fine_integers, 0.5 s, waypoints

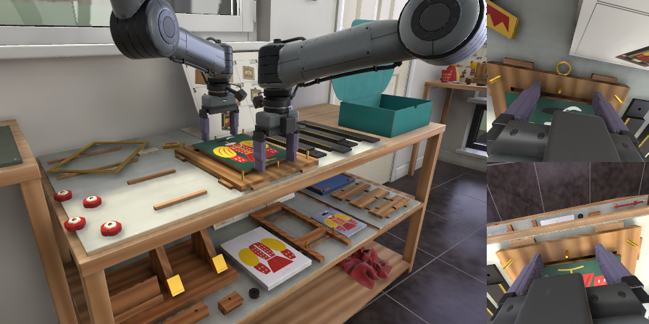R 214 -67 45, -2 -1 -100, -58 82 1, 94. L 442 74 49, 2 1 -100, 58 -82 0, 94. Base. Camera -508 46 326, 93 -4 -36, -5 -100 -1
21444,-6703,4516,9456,-29745,13,9400,44208,7429,4855,-29910,-9509,-336,9399,0,0,0

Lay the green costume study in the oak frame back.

22267,-6463,4555,9540,-29948,-64,9400,43871,6838,4436,-29949,-9524,-22,9400,7,-19,0
